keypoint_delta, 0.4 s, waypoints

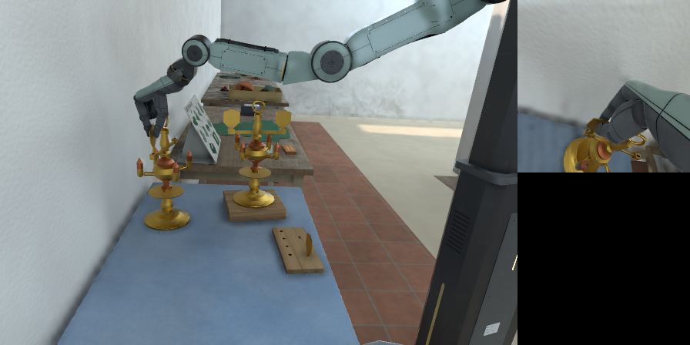R -288 275 1027, -4 100 1, -97 -4 25, 0, tips 19 45 148, 23 60 150, 8 54 76, -13 51 67. Base. Camera 602, 2 35 94, 100 -5 0

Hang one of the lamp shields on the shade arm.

R500502501499499500499499500t502515495i502486495m500500500r500500500 B500500500
